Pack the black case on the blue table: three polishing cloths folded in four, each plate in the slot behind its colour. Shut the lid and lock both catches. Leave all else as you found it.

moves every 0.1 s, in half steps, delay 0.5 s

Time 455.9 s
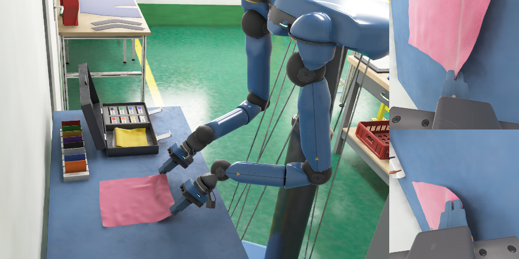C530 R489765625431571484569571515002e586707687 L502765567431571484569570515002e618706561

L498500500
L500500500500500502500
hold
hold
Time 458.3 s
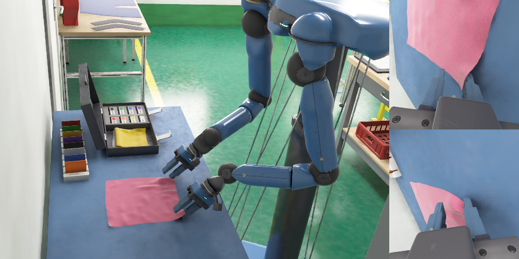C530 R494767625430570484568572514032e588706692 L507767568430569484568572515032e623705559

R512462503504500484500 L504466501503502486500
R503464503504500484500 L498468500504500484500
R490474500504500482500 L488478497504498482500
R473488494504500481500 L471490493504498481500
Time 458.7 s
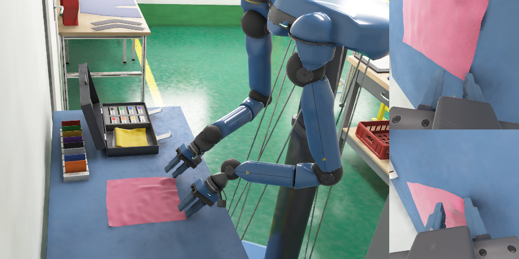C530 R498764627435574485573567516034e589705694 L512763569435574485572567516034e627703557

R461498491505500479500 L461498491505500479500
R459500491507500477500 L459498491505500477500
R461496493507500477500 L461498491505500477500
R461496493505500479500 L461496491505500477500
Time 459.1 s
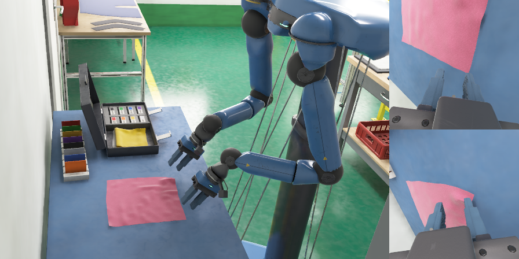C530 R500756627442581487579559517034e589705693 L514756569442581487579559517034e625704558

R463498493505500479500 L463496491503500478500
R463498491505500479500 L463498491503500478500
R463502491505500479500 L463504491503500478500
R463510493506502481500 L463512490503500480500
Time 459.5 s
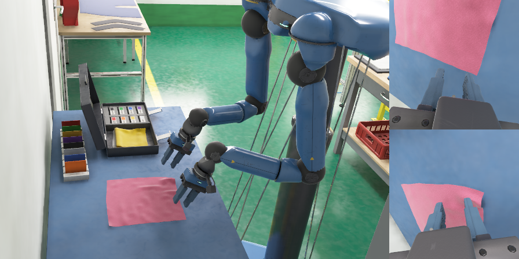C530 R493755626456589490587545519034e581709681 L506755567456589490587545520034e611708564

R462516495508502483500 L463516490500500482500
R464518494508500483500 L465518490500500482500
R464518494508500483500 L465518490500498482500
R464516494508500483500 L465516490500498482500
